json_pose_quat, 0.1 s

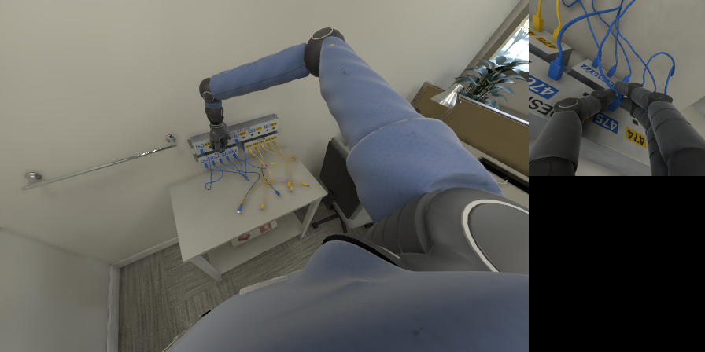R 909 -166 238, 21 0 -98, -49 87 -10, 0, tips 0 -12 175, 15 4 176, -15 14 178. Base. Head -27 51. Camera 123 -42 920, 56 -28 -78, -45 -89 0
{"arm": {"position": [0.909, -0.166, 0.238], "rotation": [0.100, -0.256, 0.961, -0.026], "gripper": 0.000, "thumb": [0.000, -0.012, 0.175], "index": [0.015, 0.004, 0.176], "middle": [-0.015, 0.014, 0.178]}, "base": [0.000, 0.000, 0.000], "head": [-0.470, 0.889]}

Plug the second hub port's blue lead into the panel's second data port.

{"arm": {"position": [0.916, -0.162, 0.237], "rotation": [0.101, -0.259, 0.960, -0.025], "thumb": [0.000, 0.021, 0.155], "index": [0.015, -0.021, 0.162], "middle": [-0.015, -0.019, 0.162]}}
